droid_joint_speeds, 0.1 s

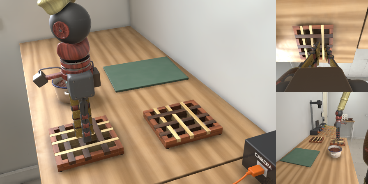R joints 44 19 43 97 7 23 -39, 379 -319 65, 1 6 -100, -21 -98 -6, 15. Torso joints 362. Base. Camera 146 -952 524, 46 75 -47, 84 -55 -5

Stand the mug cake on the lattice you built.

[-0.40, -0.36, -0.01, 0.30, -0.15, 0.04, -0.21, 0.59, 0.000, 0.000, 0.000, 0.00]
